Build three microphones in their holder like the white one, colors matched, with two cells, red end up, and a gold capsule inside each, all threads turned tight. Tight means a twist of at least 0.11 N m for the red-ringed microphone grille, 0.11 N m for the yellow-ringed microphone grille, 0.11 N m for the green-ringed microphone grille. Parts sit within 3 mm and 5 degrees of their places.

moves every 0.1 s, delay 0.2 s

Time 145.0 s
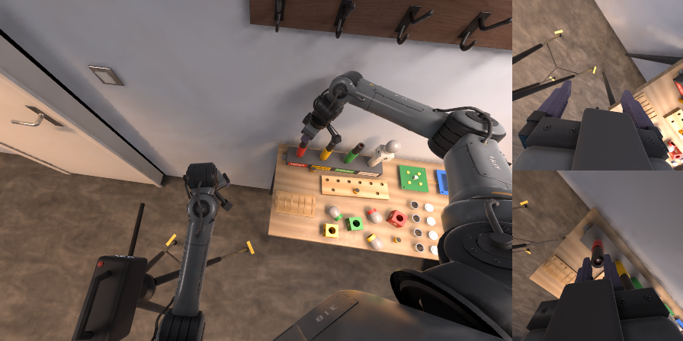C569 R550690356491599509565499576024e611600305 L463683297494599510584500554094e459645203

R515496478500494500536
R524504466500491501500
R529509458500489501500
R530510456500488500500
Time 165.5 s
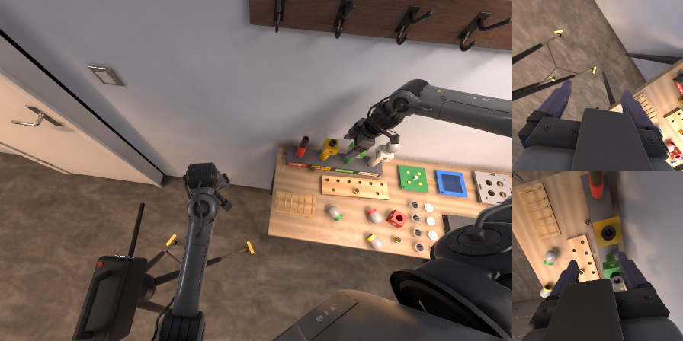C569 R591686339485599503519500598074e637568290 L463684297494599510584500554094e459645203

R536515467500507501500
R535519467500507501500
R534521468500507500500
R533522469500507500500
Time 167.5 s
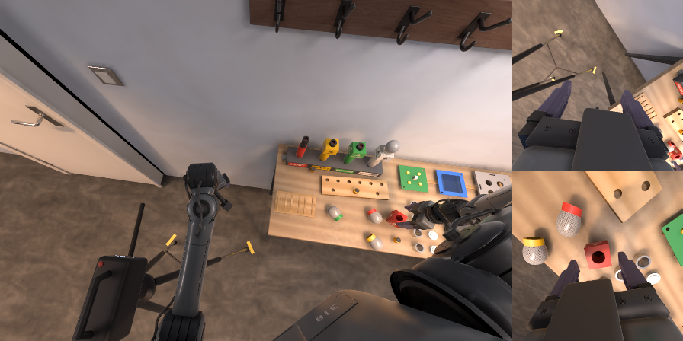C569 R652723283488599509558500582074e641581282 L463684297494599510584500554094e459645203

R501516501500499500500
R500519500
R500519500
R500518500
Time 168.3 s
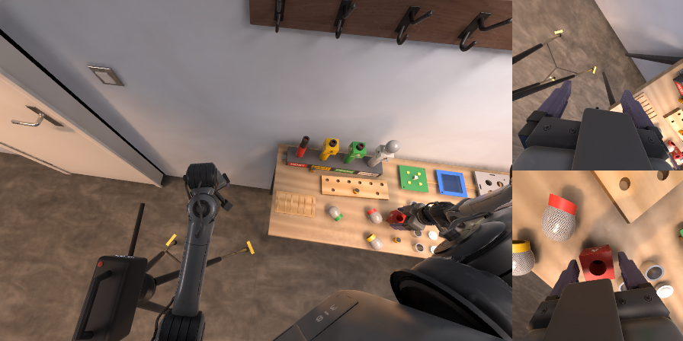C569 R652735284488599509557500582074e639593278 L462684297494599510584500554094e459645203

R500499500500500500474
hold
R500500500
hold
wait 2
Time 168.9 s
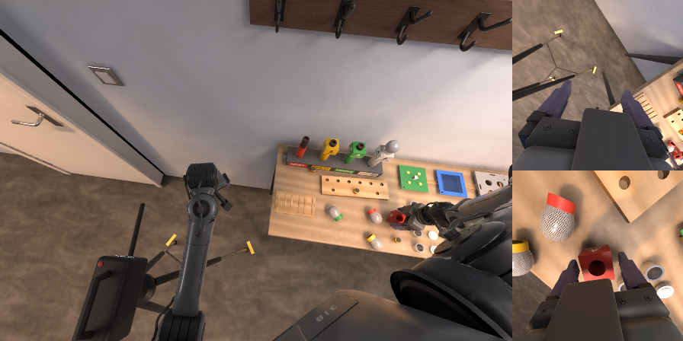C569 R652735284488599509557500582067e639593278 L463684297494599510584500554094e459645203

hold
hold
R499488500500500500496
R496475502
R485470509500498500500
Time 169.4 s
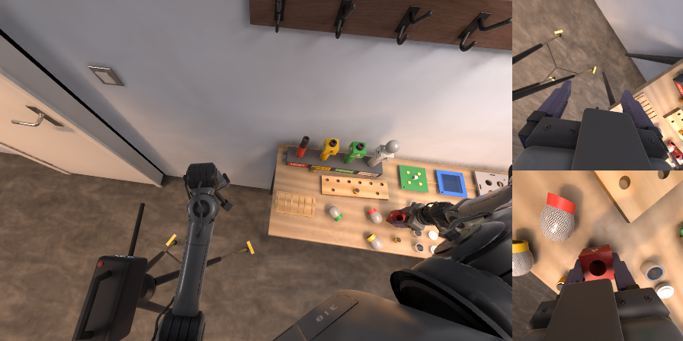C569 R652735283488599509557500582051e640591279 L462684297494599510584500554094e459645203

R470471514500496501500
R462472518500495501500
R461473519500495500500
R460473519499495500500
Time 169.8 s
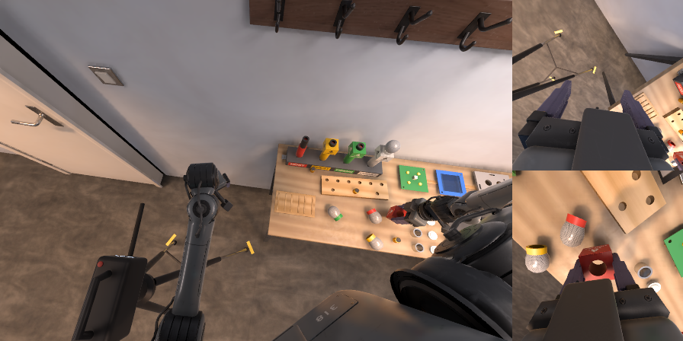C569 R642722288487599509554500584051e640576284 L462684297494599510584500554094e459645203

R460473518499495500500
R460474518500495500500
R460474519500494501500
R460475520500494501500
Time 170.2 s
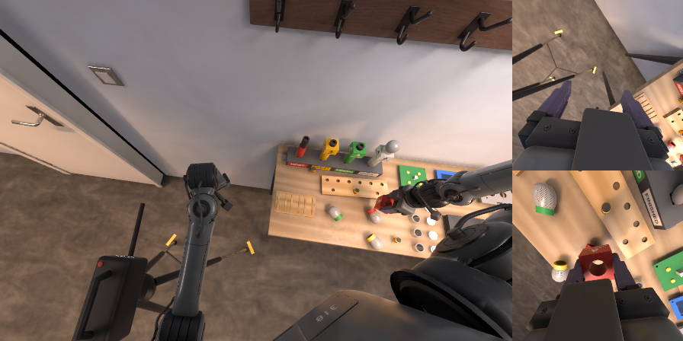C569 R625709296487599507547500588051e640564287 L463684297494599510584500554094e459645203

R461476522500495500500e501491497
R460478524500495500500e501495498
R460480526500495500500e499501502
R462482528500495500500e498509504
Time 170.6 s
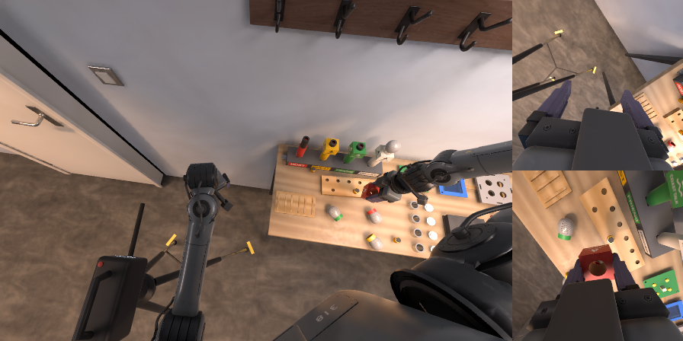C569 R606698305486599506540500592051e640559286 L463684297494599510584500554094e459645203

R461484530500495500500
R462487532500495500500
R463489534500495500500
R464490535500495500500
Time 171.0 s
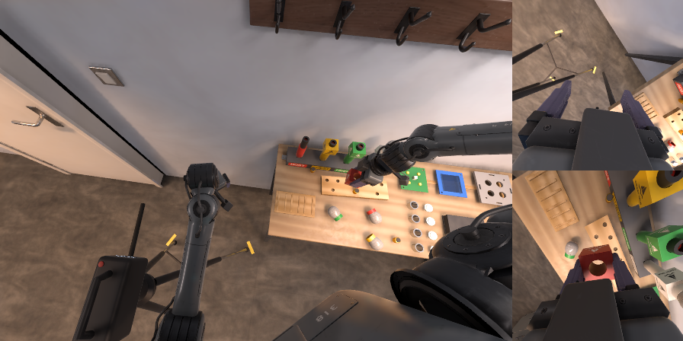C569 R589691318486599505532500595051e638566288 L463684297494599510584500554094e459645203

R465490535500495500500
R464491536500495500500
R464491536500495500500
R464491536500495500500
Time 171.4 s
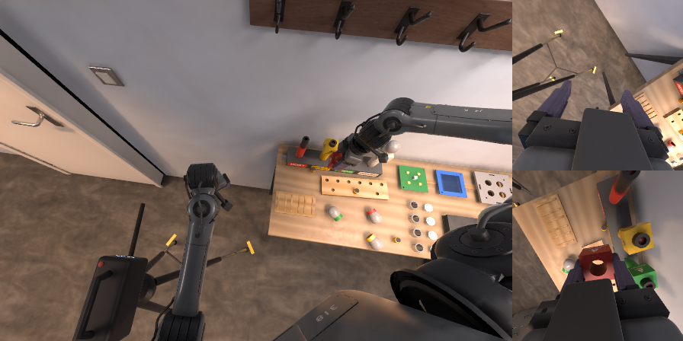C569 R573686333485599504524500597051e632580294 L463684297494599510584500554094e459645203

R465491535500495499500
R468492532500495499500
R472494527500496500500
R483500517500498500500
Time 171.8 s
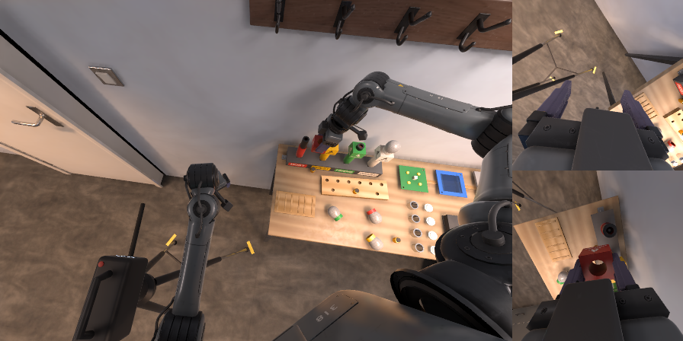C569 R557682349485599502517500599051e618593303 L463684297494599510584500554094e459645203

R493505508
R498506503500499500500
R499503501
R499501501501500500500
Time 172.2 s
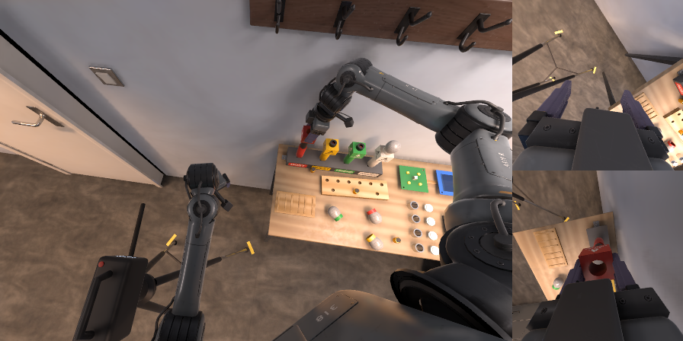C569 R550683355485599501513500599051e611597306 L463684297494599510584500554094e459645203

R500500500
hold
hold
hold
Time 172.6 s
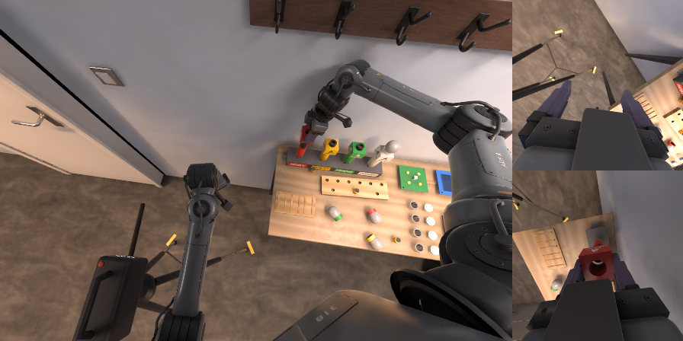C569 R550683356485599502513500599051e612597306 L462684297494599510584500554094e459645203

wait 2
R500503500500499500500
R500507500500498501500
R500508500
R500507500500499500500
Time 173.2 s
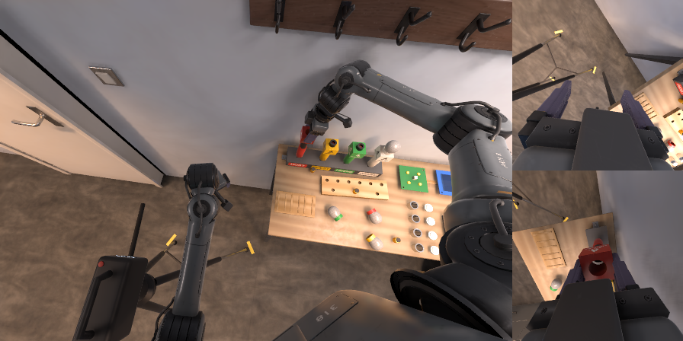C569 R550685356485599502512500599051e611597306 L463684297494599510584500554094e459645203

hold
hold
R500500500
hold
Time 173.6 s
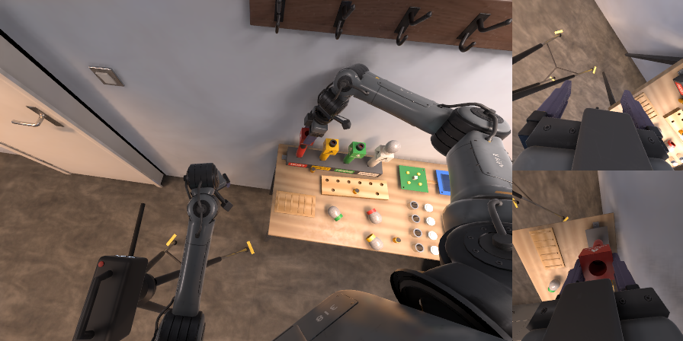C569 R550687356485599502511500599051e611598306 L463684297494599510584500554094e459645203

R500502500
R500511500
R500520500
R500525499
R500526500
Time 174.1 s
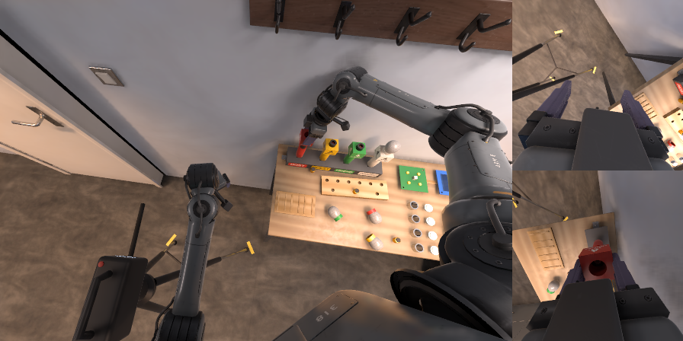C569 R550691356485599502511500599051e610600306 L463684297494599510584500554094e459645203

R500520500
R500512500
R500506500
hold
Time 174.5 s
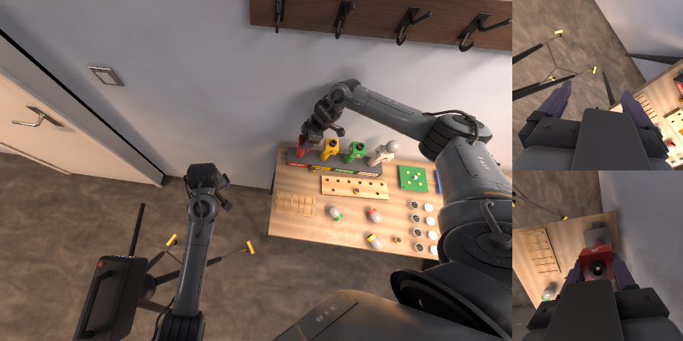C569 R550700355485599502511500599051e607604305 L463684297494599510584500554094e459645203

hold
R500500500500500500512
hold
hold
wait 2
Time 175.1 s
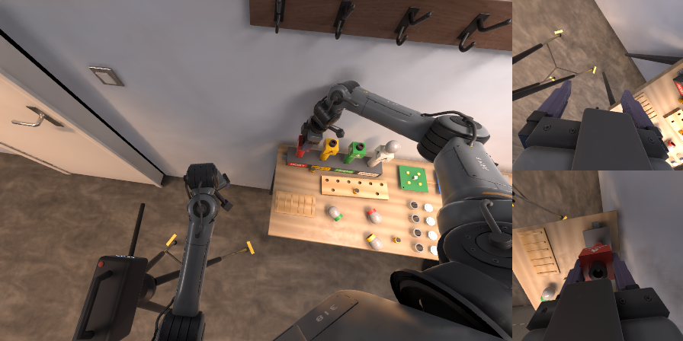C569 R550701355485599502511500599057e607604305 L463684297494599510584500554094e459645203

hold
R500498500
R500488500
R501475500
R505468494500502500500
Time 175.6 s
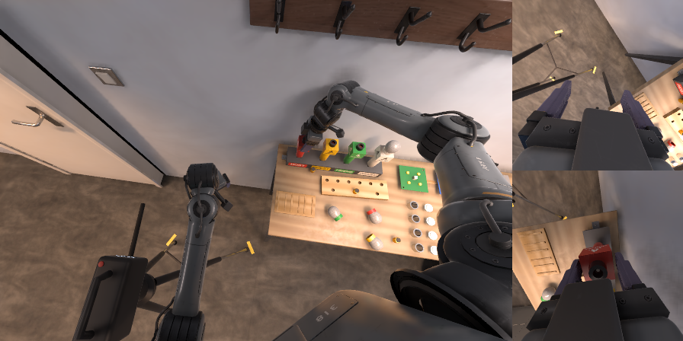C569 R550700355485599502511500599063e608603305 L463684297494599510584500554094e459645203

R510468486499504499500
R519480472499506498500
R526493462499508498490
R531503458499510498500
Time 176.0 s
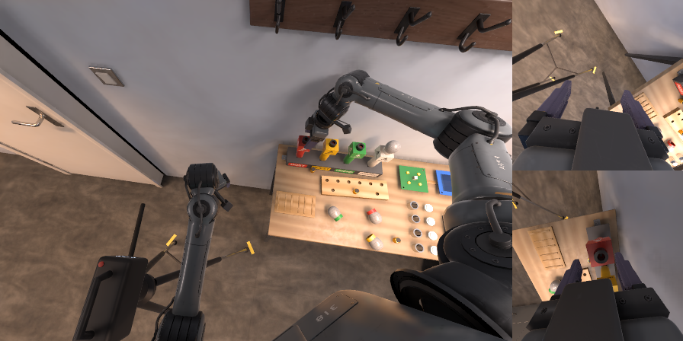C569 R553686351486599502515500599063e617596302 L463684297494599510584500554094e459645203

R533507461499511498500
R536514466499510498500
R538520471499510497500
R539526477499511497500
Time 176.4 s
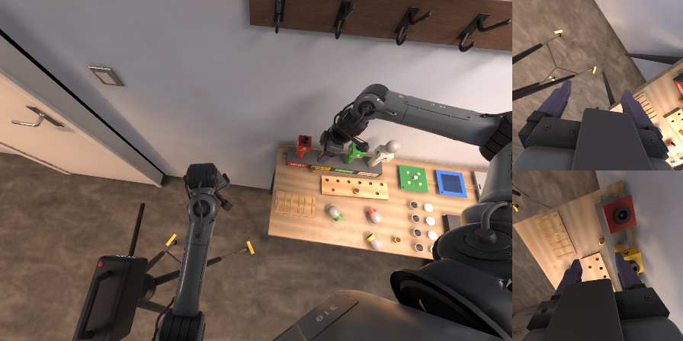C569 R567688334490599503530500595056e631585295 L463684297494599510584500554094e459645203

R540529482499510498500
R540530484499509498500
R540531485499510498500
R539532484498510498500
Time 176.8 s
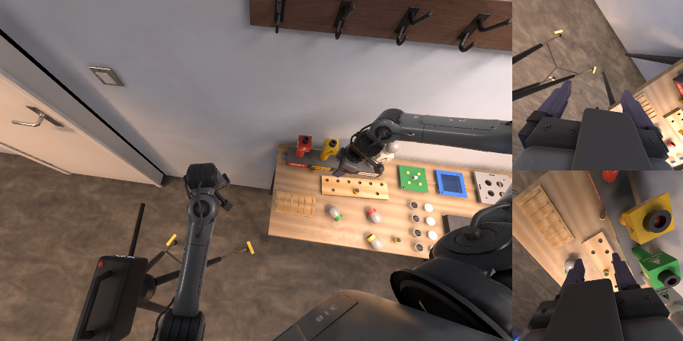C569 R585700324495600503545500589053e635580291 L463684297494599510584500554094e459645203

R539531484498510498500
R538530485499510498500
R535528486499509498500
R525524490499506499500
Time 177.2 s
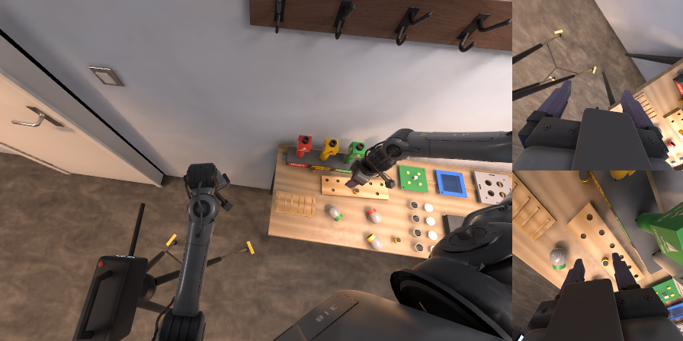C569 R603714317498600501558501581053e636583289 L463684297494599510584500554094e459645203

R514519495500503499500
R505510498e497506503
R501503499e498500504
hold
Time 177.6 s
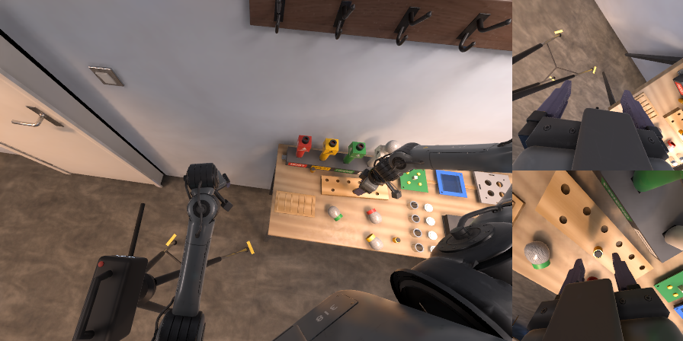C569 R612724313500600500564500576053e635587288 L463684297494599510584500554094e459645203

hold
hold
hold
hold
R500507500500500500489
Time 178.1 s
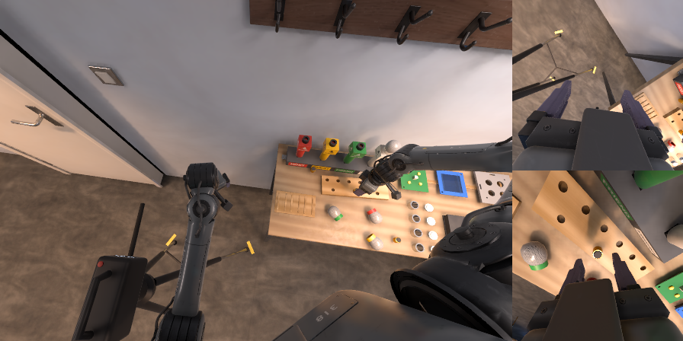C569 R612724314500600500564500577053e635587288 L463683297494599510584500554094e459645203

R500514499
R500517499
R500517500
R500517500
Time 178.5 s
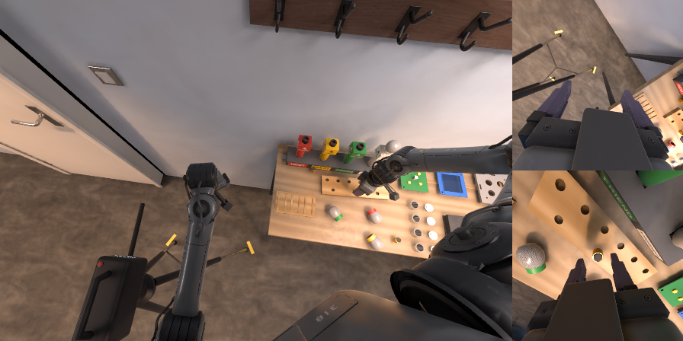C569 R613729313500600500564500577042e634591288 L462683297494599510584500554094e459645203

R500514500
R500508500
hold
hold
